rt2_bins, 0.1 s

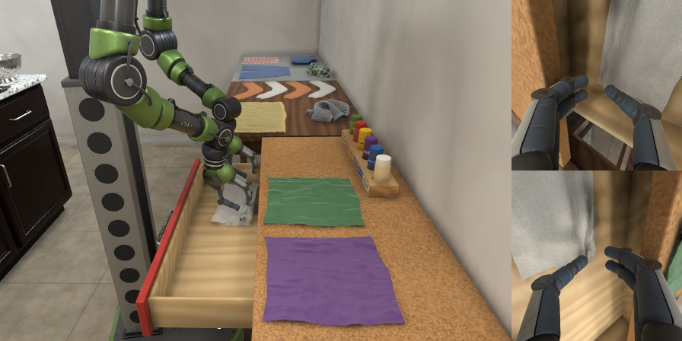R 254 -126 768, 54 -9 -84, 83 -14 54, 24, tips 0 -22 146, 12 20 147, -12 20 147. L 297 67 776, 54 -9 -84, -83 15 -54, 24, tips 0 21 146, 12 -20 147, -12 -20 147. Base. Camera 181 -1101 1369, 11 89 -45, 99 -13 -2

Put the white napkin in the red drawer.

0 128 128 128 128 128 128 207 128 128 128 128 128 128 128 128 128 128 128 128 128 128 128 206 128 128 128 128 128 128 128 128 128 128 128 128
